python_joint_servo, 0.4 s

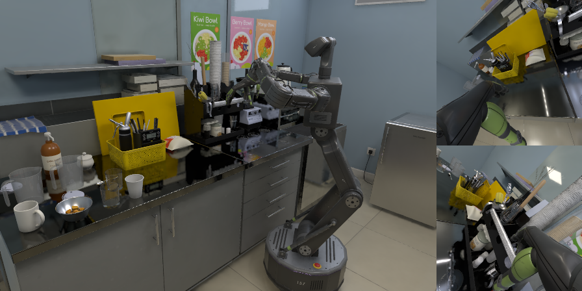R joints 73 88 -65 105 91 -41 -5, 513 -412 328, 35 4 -93, 87 34 35, 65, tips 15 -8 124, 15 100 126, 6 43 74, -10 40 66, -22 39 59. L joints 108 62 -78 125 80 -91 62, 427 226 390, 0 0 -100, -100 0 0, 96, tips 15 12 123, 21 -106 124, 4 -106 125, -13 -107 122, -28 -104 102. Torso joints 479. Base. Camera 46 1746 707, 29 -90 -33, -95 -32 2
right.servo_j([1.269, 1.528, -1.128, 1.826, 1.585, -0.708, -0.090])
right.gripper.move(0.065)
right.move_thumb(0.015, -0.008, 0.124)
right.move_index(0.015, 0.100, 0.126)
right.move_middle(0.006, 0.043, 0.074)
right.move_ring(-0.010, 0.040, 0.066)
right.move_little(-0.022, 0.039, 0.059)
left.servo_j([1.884, 1.086, -1.365, 2.178, 1.395, -1.583, 1.075])
left.gripper.move(0.096)
left.move_thumb(0.015, 0.012, 0.123)
left.move_index(0.021, -0.106, 0.124)
left.move_middle(0.004, -0.106, 0.125)
left.move_ring(-0.013, -0.107, 0.122)
left.move_little(-0.028, -0.104, 0.102)
torso.move(0.479)
base.move(0.000, 0.000, 0.000)

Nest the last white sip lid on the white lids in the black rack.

right.servo_j([1.272, 1.521, -1.126, 1.824, 1.578, -0.714, -0.084])
right.move_index(0.015, 0.101, 0.126)
right.move_little(-0.022, 0.040, 0.059)
left.servo_j([1.881, 1.091, -1.366, 2.174, 1.394, -1.578, 1.067])
base.move(0.004, 0.008, 0.001)
